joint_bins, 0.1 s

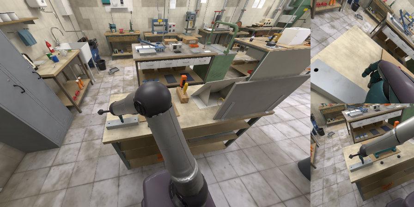R joints -32 34 4 96 -53 29 77, 554 286 91, 0 0 -100, 100 0 0, 45, tips 15 6 124, 15 88 126, 6 43 74, -10 40 66, -22 39 59. Torso joints 678. Base. Camera 23 140 708, 71 -14 -69, -19 -98 0

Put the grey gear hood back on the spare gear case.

128 128 128 128 128 128 128 118 128 128 128 128 128 128 128 128 128 128 128 128 128 128 128 128 128 128 128
